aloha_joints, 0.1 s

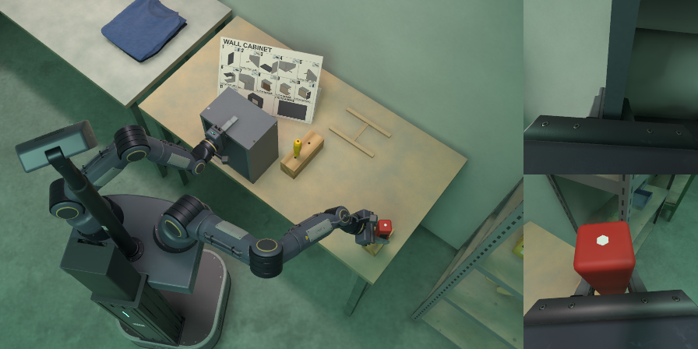R joints -61 -52 -110 84 -125 37 -97, 161 -855 183, 9 -78 -62, -99 -12 0, 42. L joints -66 72 -15 97 32 -63 78, 478 -276 272, 86 -51 0, 0 0 -100, 16. Torso joints 572. Base. Camera -528 -621 1924, 44 11 -89, 17 -98 -4
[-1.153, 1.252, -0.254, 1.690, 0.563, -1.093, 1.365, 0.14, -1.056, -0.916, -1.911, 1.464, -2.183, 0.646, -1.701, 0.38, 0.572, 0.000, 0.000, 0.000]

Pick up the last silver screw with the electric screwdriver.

[-1.156, 1.251, -0.254, 1.684, 0.573, -1.089, 1.355, 0.00, -1.067, -0.942, -1.923, 1.455, -2.208, 0.647, -1.690, 0.29, 0.572, 0.000, 0.000, 0.000]
